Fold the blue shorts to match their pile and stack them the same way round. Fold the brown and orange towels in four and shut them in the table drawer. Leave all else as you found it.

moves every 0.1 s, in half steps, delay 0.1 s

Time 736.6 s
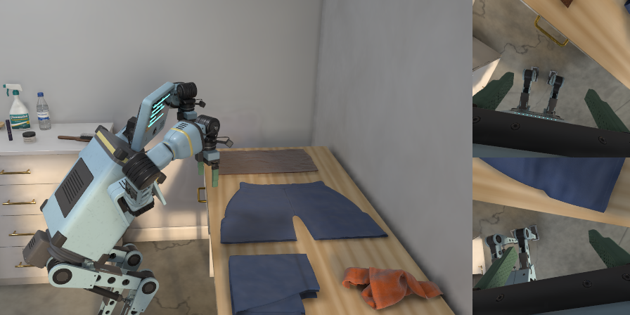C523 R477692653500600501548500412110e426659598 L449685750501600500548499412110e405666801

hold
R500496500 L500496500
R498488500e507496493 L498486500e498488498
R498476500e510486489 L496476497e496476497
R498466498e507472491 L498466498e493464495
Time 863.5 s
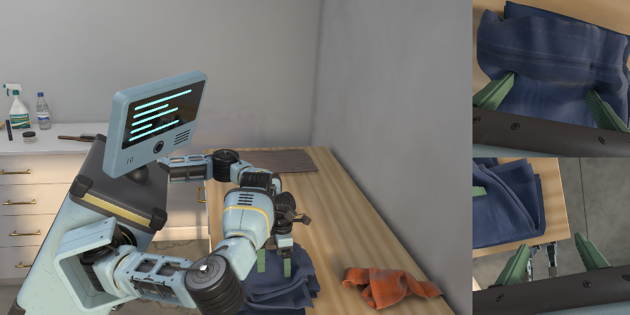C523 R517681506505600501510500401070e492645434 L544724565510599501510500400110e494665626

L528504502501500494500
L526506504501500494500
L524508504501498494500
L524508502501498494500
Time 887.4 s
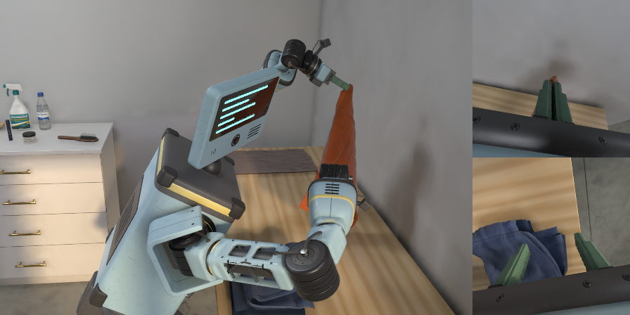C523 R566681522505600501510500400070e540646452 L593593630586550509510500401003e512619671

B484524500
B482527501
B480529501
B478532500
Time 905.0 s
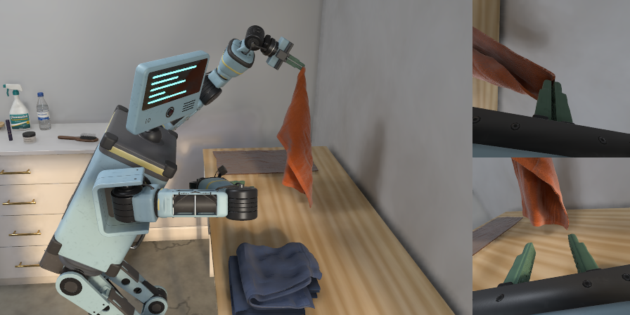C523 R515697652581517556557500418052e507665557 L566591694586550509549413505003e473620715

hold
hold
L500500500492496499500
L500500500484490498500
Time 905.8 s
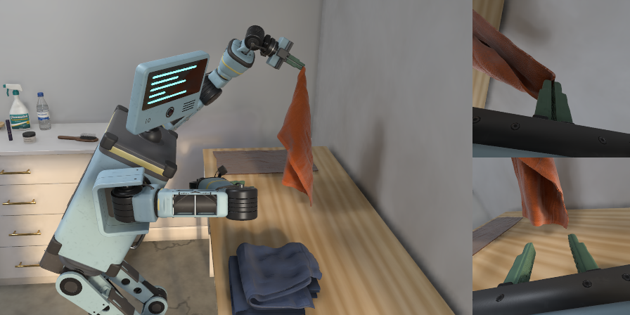C523 R515697652581517556557500418052e507665557 L566591694586550509545416529003e473621715

L500500500454472495500
L500500500454472495500
L500500498454474495500
L500500500454474495500
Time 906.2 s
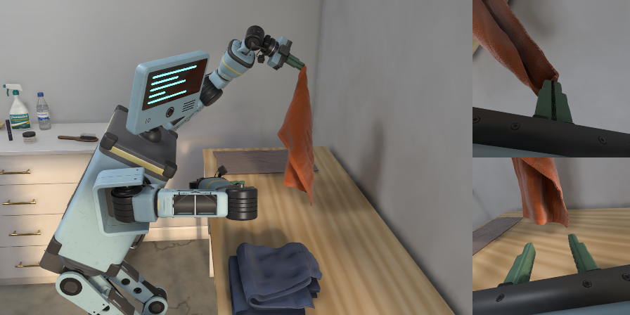C523 R515697652581517556557500418052e507665557 L566591694586550509533430564003e474622715

L500498500454474495500
L500498500454474495500
L498500500454472495500
L498500500454472495500
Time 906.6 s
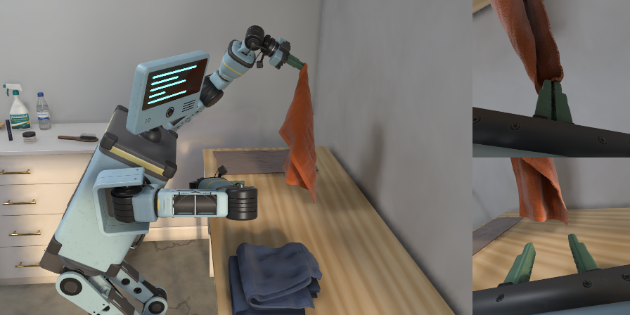C523 R515697652581517556557500418052e507665557 L566591694586549509516456588003e475622714

L500500500454474495500
L502500498454474497500
L500500498454474497500
L500498500456474495500
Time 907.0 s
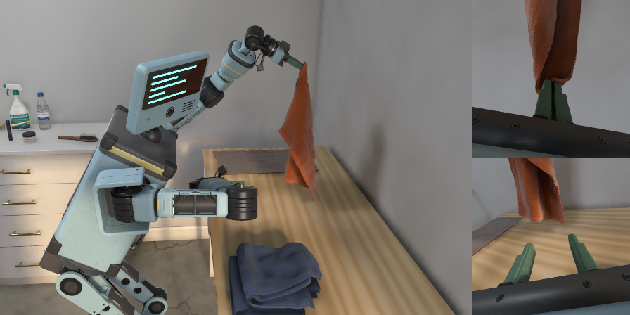C523 R515697652581517556557500418052e507665557 L566591694586550509496489599003e476623713

L500500502454472495500
L500500502454472495500
L500500500454472495500
L500500500456474495500
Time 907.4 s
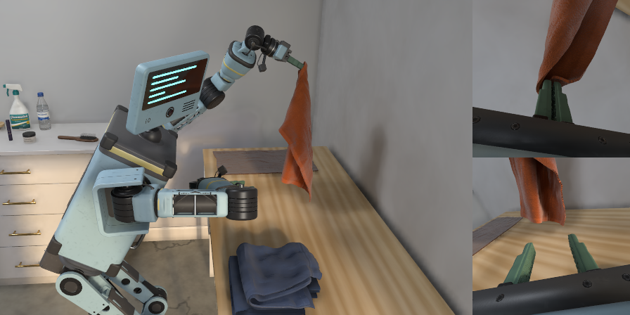C523 R515697652581517556557500418052e507665557 L566591694586550509477523594003e477624713

L500500500464480496500
L500500500474486498500
L500500500486492498500
hold
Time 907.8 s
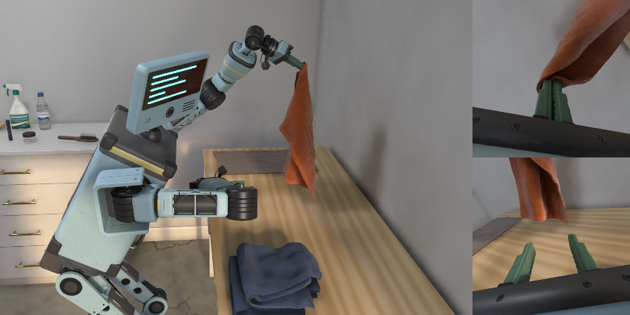C523 R515697652581517556557500418052e507665557 L566591694586550509466545582003e477625712

hold
hold
L498498500
hold
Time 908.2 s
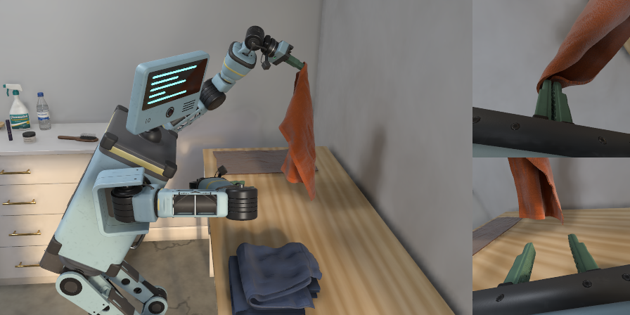C523 R515697652581517556557500418052e507665557 L566591694586550509465546582003e477625712

hold
hold
hold
hold
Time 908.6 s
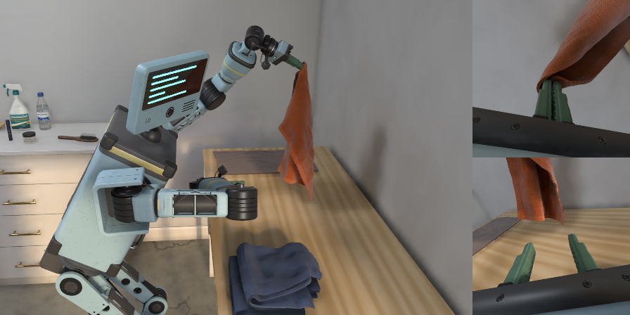C523 R515697652581517556557500418052e507665557 L566591694586550509465546582003e477625713

hold
hold
hold
hold
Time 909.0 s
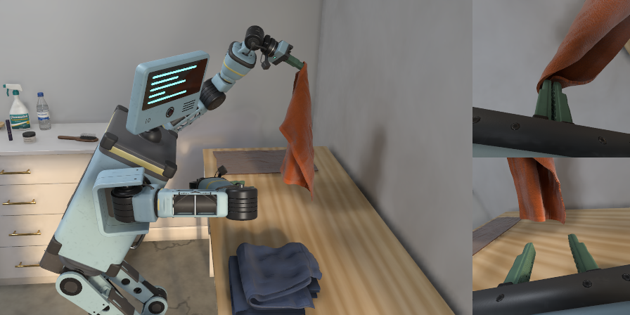C523 R515697652581517556557500418052e507665557 L566591694586550509465546582003e477625713

hold
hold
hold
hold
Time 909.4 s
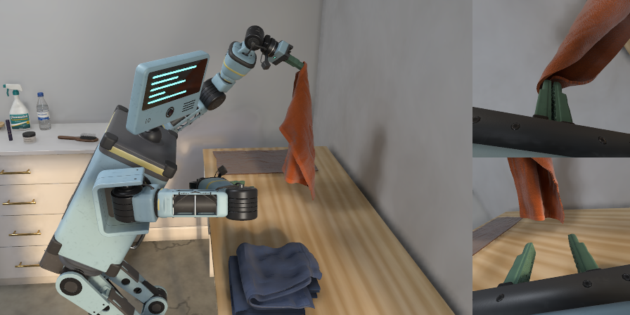C523 R515697652581517556557500418052e507665557 L566591694586550509465546582003e477625713

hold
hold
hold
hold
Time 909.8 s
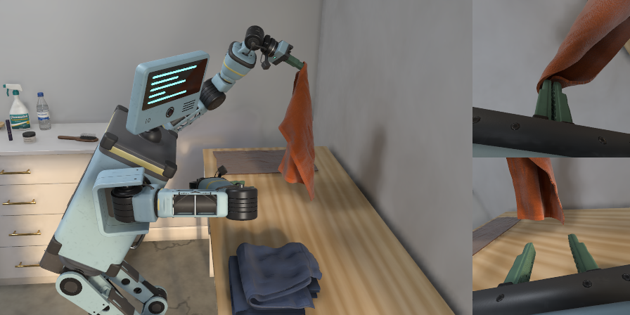C523 R515697652581517556557500418052e507665557 L566591694586550509465546582003e477625713

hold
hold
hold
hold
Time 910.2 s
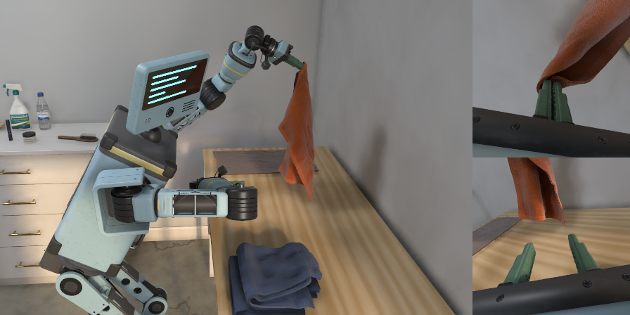C523 R515697652581517556557500418052e507665557 L566591694586550509465546582003e477625713

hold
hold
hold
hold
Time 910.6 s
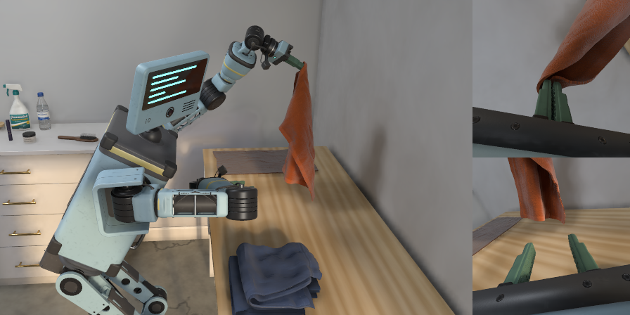C523 R515697652581517556557500418052e507665557 L566591694586550509465546582003e477625713

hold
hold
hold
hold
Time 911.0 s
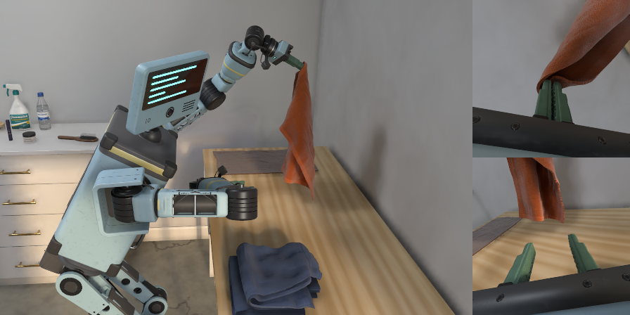C523 R515697652581517556557500418052e507665557 L566591694586550509465546582003e477625713

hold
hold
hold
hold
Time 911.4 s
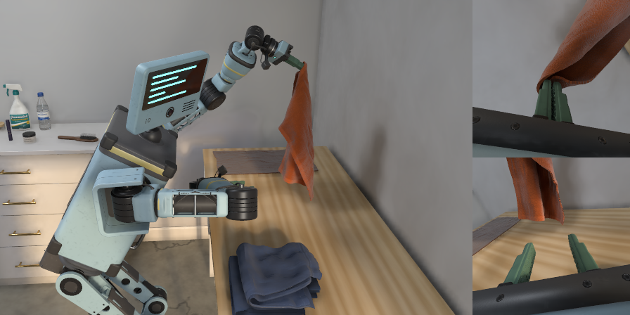C523 R515697652581517556557500418052e507665557 L566591694586550509465546582003e477625713

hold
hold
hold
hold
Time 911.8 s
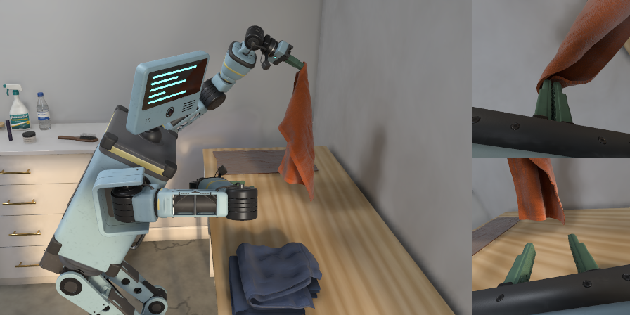C523 R515697652581517556557500418052e507665557 L566591694586550509465546582003e477625713

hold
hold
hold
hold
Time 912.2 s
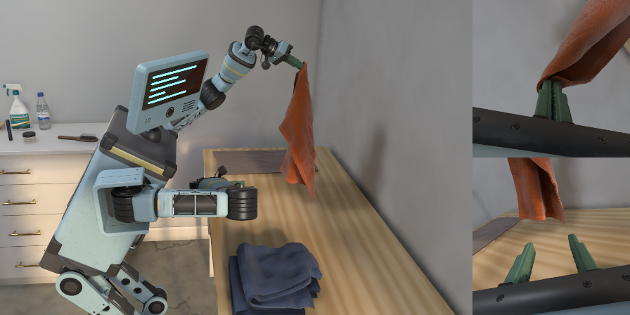C523 R515697652581517556557500418052e507665557 L566591694586550509465546582003e477625713

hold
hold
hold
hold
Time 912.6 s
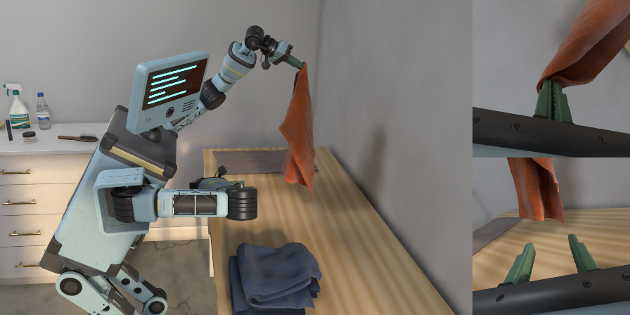C523 R515697652581517556557500418052e507665557 L566591694586550509465546582003e477625713

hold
R502502500 L500500500
Re500498500 L502502500e502500502
Re498494502 Le503500505
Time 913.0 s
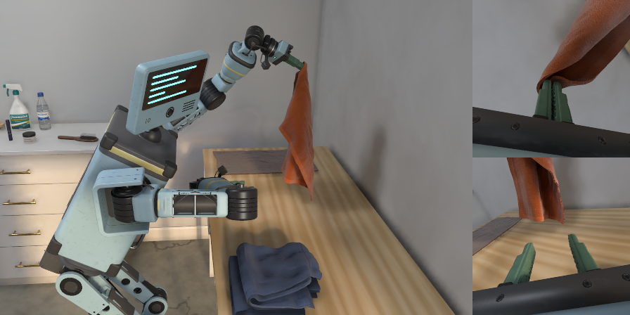C523 R515697652581517556557500418052e507665557 L566591694586550509465546582003e477625713

R500502500e498490502 L500502500e502498510
Re495490503 Le502496514
Re493488503 Le501494516
Re493484503 L502504500e500492516
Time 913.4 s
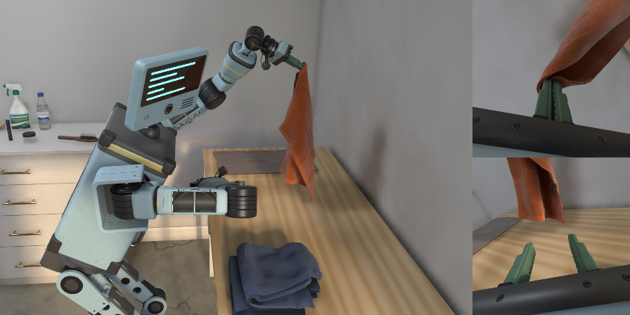C523 R515697652581516556557500418052e506662557 L566591694586549509465546582003e477624715

R500502500e491484503 Le500492516
Re490482502 L502504500498500502500e497490518
R500502500e487476504 Le493484517
Re485476504 Le491486517
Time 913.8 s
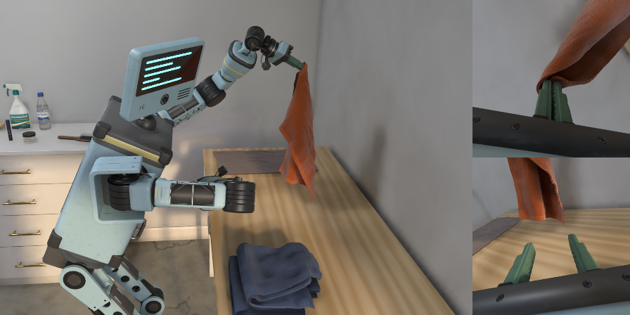C523 R515697652581516556557500418052e504658558 L566591694586550509465546582003e476621719

Re483474505 L500506500e489486517
Re481470505 Le486482514
Re479470505 Le484482512
R498502498e477468506 Le482480509
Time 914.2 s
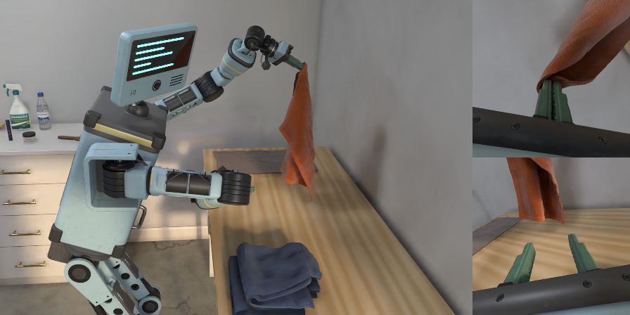C523 R515697652581517556557500418052e500652559 L566591694586550509465546582003e474618722

Re475468506 Le479478505
R500500500e473470506 L500502500e479478503
Re475474506 L500498500e480480499
R498500500e477478505 L500500502e482484497
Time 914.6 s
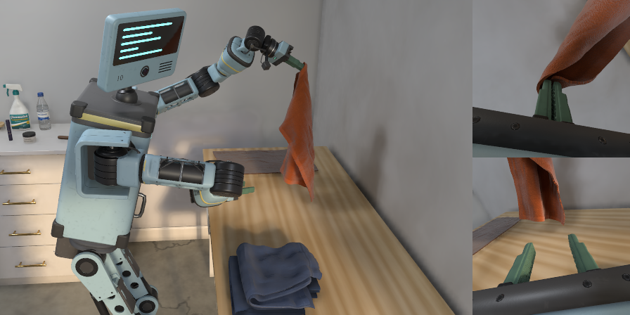C523 R515697652581516556557500418052e494645561 L566591694586550508465546582003e469613723

Re481482503 L500500500e484486498
R500496500e486484502 L498494500500500498500e486486496
R500498500e490490500 L498498500e492494497
Le496496497
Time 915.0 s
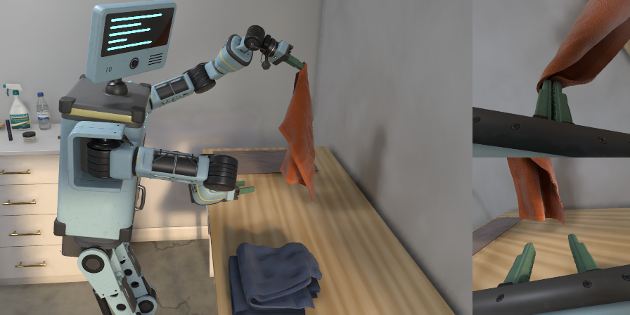C523 R515697652581517556556500417052e491642562 L566591694586550509465546582003e466610722

hold
hold
hold
hold
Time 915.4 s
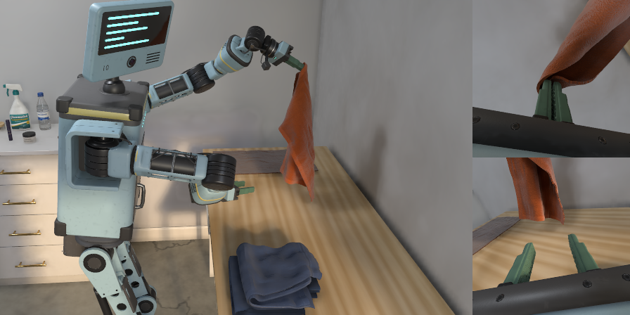C523 R515697652581517556557500418052e490642562 L566591694586550509465546582003e466610722

L496496499502500500500
R495498495 L494496499508506503500
R489498492e500512484 L492496497515514508500
R487498492e499520480 L490496496519516511500
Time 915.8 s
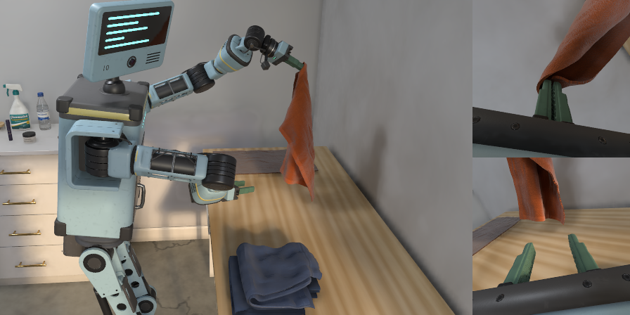C523 R514697651581517556557500418052e490643560 L565591694585551508467542585003e466609722

R487500490e497518481 L489498494520518511500
R489496492e498508488 L488494496519518509500
R487498492 L490494496519518509500
R487500492 L490500496520516511500
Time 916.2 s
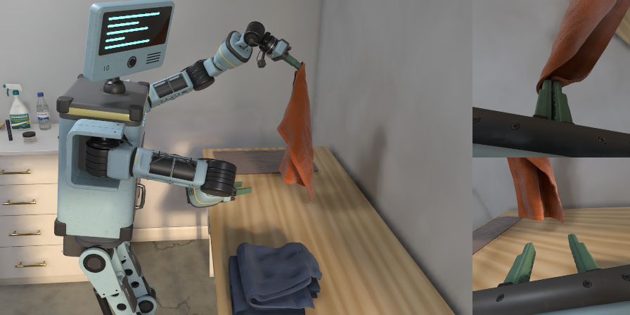C523 R511697649581517556557500418052e490646557 L563590693582557505476527593003e466607721

R487498492 L490496496521516509500
R487498492 L491496495519518509500
R487500492 L489498494519518511500
R487498492 L488498496520518511500
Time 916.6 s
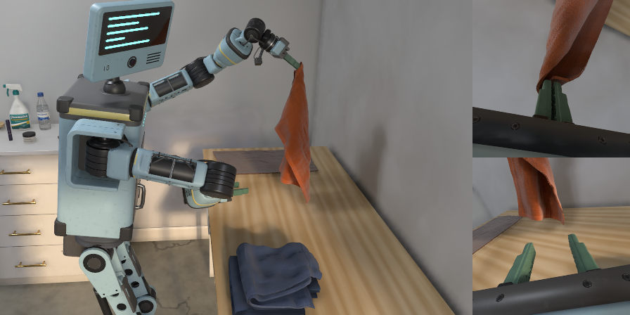C523 R509697647581517556557500417052e490647556 L561591692578563503487511599003e466604719

R487498492 L490496496521518509500
R487500490 L490496498519516509500
R487500490 L490498496519516511500
R487498492e500496500 L490498496519516511500
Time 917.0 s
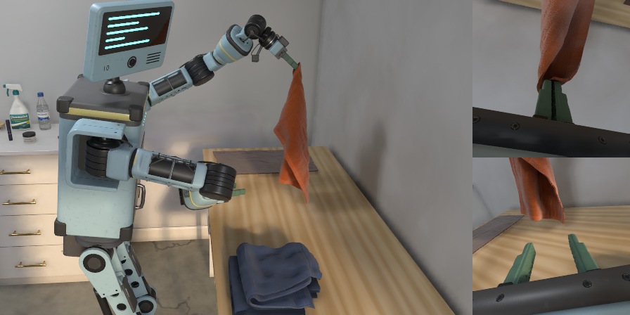C523 R506697645581517556557500418052e490647555 L559590692573568504499496600003e466600717

R487498492 L491498495520518511500
R487498492 L490498496521518509500
R487502492e496516485 L490498496519516509500
R487500492e495520481 L490496496519516511500
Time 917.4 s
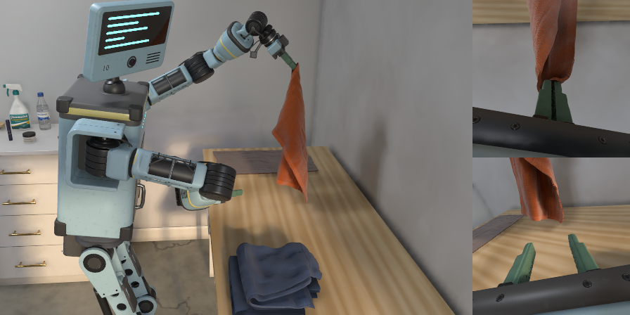C523 R503697644581517556557500418052e489648554 L557590691568573505513481597003e465597714

R487500492e495518483 L489496494519518511500
R491498493e498510490 L486498496517520511500
R490500496 L486500496515522510500
R492500499 L486502496512522512500
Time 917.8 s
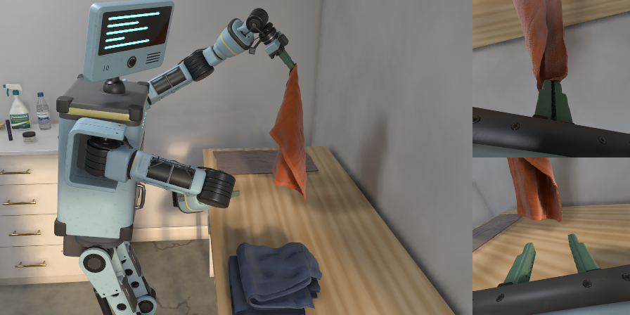C523 R500697642581517556557500418052e489651551 L555590690563578506528470591003e466595712

R492500497 L485500496512522512500
R491500495 L483498495512524512500
R490500496 L483500493512524514500
R492500497 L485500494512524514500
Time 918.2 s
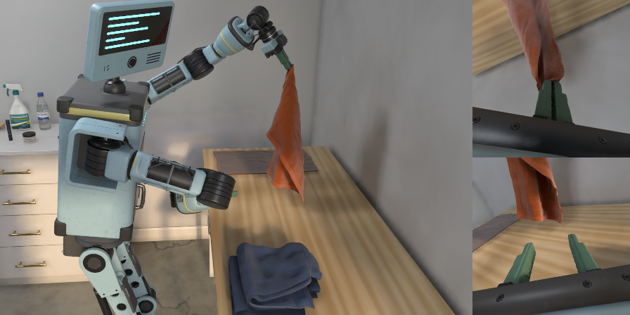C523 R499697641581517556557500418052e488652551 L552590689556583503546466582003e465593709

R492500497 L485500494512522512500
R493500495 L485500496512522512500
R492500497 L485500496512524512500
R490500496 L485500494512524512500
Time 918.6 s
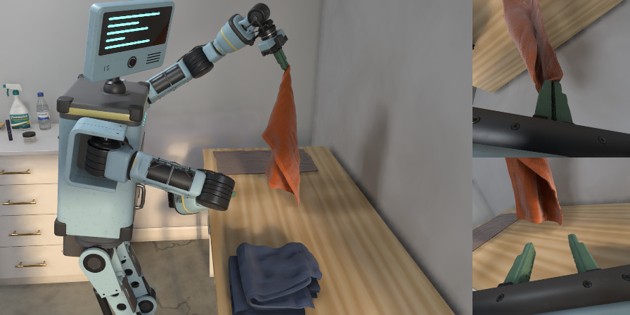C523 R497697640581517556557500418052e488653551 L548590688548588502563464569003e465590706

R490500496 L485500494510522512500
R492500497 L483502495510522512500
R492500497 L483500495512522512500
R492500497 L485500496512524514500
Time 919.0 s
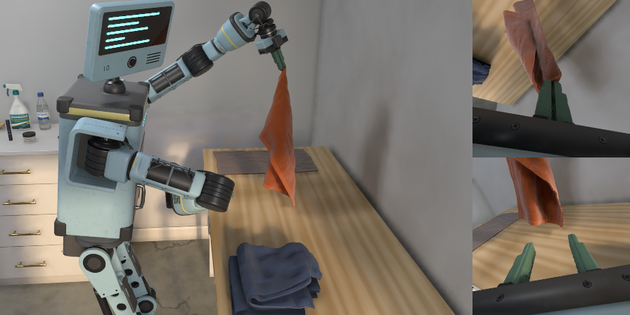C523 R495697640581517556557500418052e488653550 L545591687540591502577465554003e465588703

R493500495e497508493 L485500494512522512500
Re495508491 L489502494509518509500
R498500500 L490500496505514509500
L492500497503514507500
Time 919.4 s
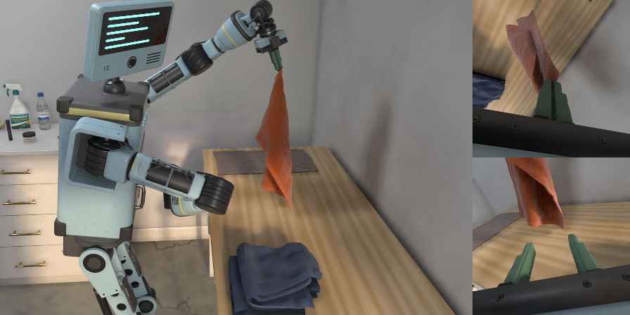C523 R494697639581517556557500418052e487655549 L542591685533594504586468539003e465586698

L492502499503512507500
hold
hold
hold
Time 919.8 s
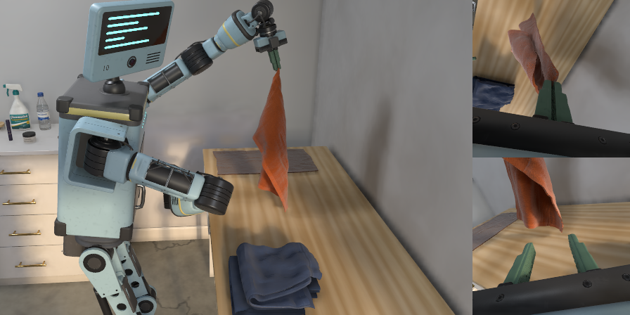C523 R494697639581517556557500418052e487655549 L541591685530595503590471533003e465586697

L500500498
hold
hold
hold
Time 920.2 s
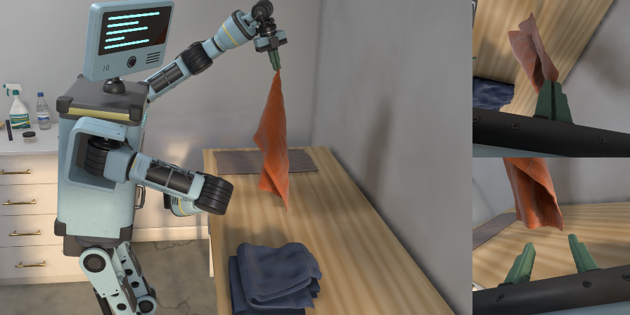C523 R494697639581517556557500418052e487655549 L541591685530595503590471533003e465586697

L500500500500502500500
hold
hold
hold
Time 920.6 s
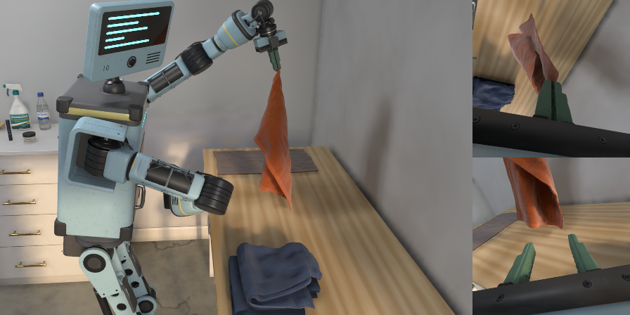C523 R494697639581517556557500418052e487655549 L541591685530595503590471532003e465586697

hold
hold
hold
hold
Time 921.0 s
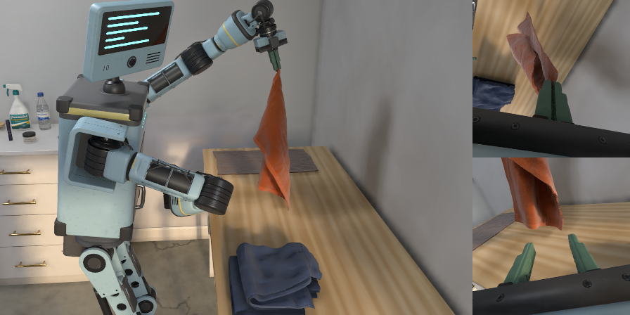C523 R494697639581517556557500418052e487655549 L541591685530595503590471532003e465586697

hold
hold
hold
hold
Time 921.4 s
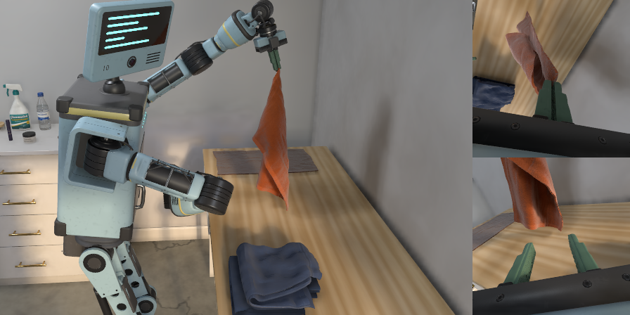C523 R494697639581517556557500418052e487655549 L541591685530595503590471532003e465586697

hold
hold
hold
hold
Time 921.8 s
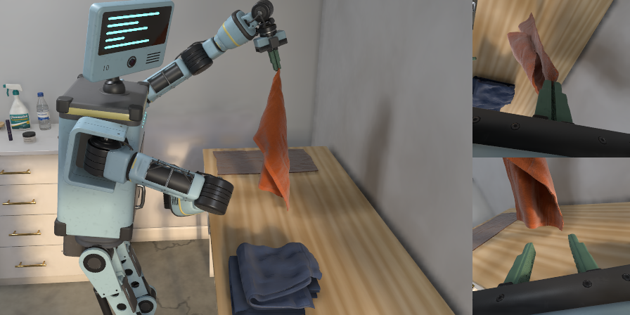C523 R494697639581517556557500418052e487655549 L541591685530595503590471532003e465586697

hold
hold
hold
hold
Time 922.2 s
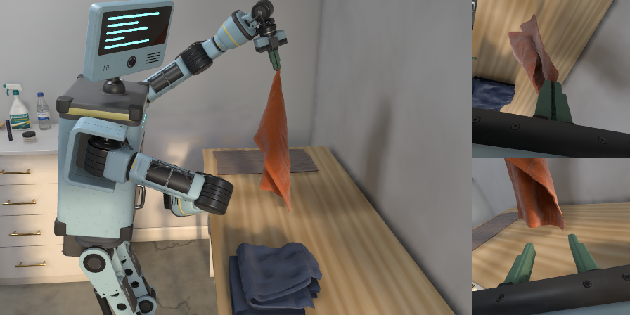C523 R494697639581517556557500418052e487655549 L541591685530595503590471532003e465586697

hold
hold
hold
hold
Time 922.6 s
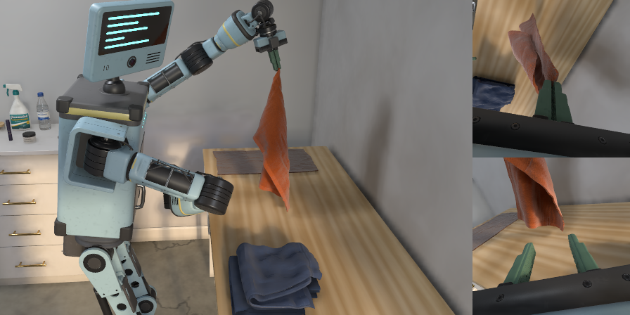C523 R494697639581517556557500418052e487655549 L541591685530595503590471532003e465586697

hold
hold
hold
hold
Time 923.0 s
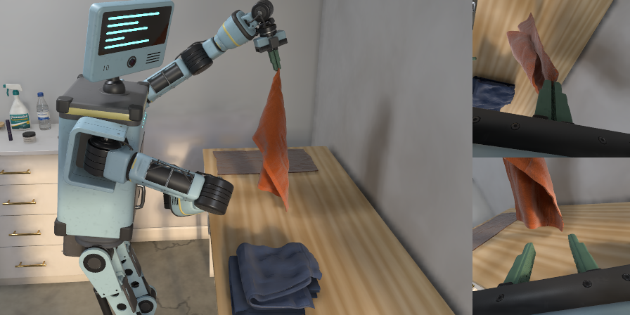C523 R494697639581517556557500418052e487655549 L541591685530595503590471532003e465586697

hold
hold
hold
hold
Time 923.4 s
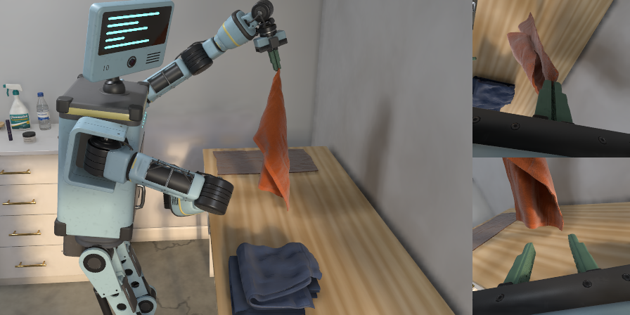C523 R494697639581517556557500418052e487655549 L541591685530595503590471532003e465586697

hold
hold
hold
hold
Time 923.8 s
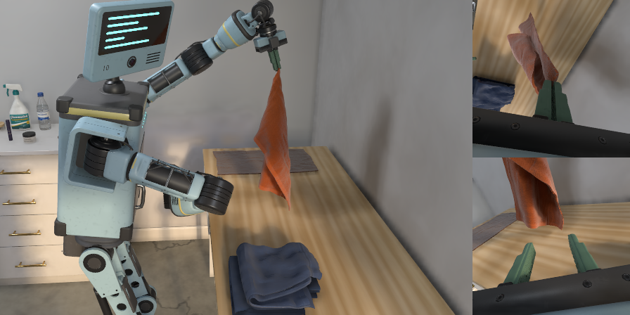C523 R494697639581517556557500418052e487655549 L541591685530595503590471532003e465586697

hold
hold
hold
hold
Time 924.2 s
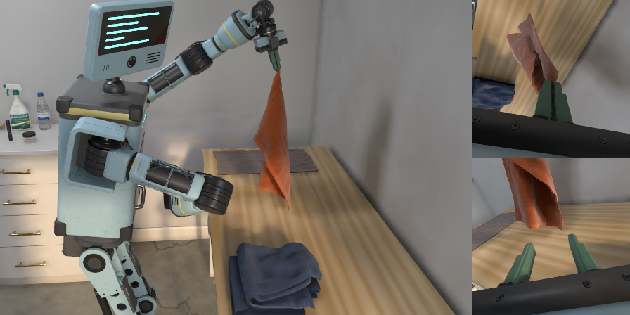C523 R494697639581517556557500418052e487655549 L541591685530595503590471532003e465586697

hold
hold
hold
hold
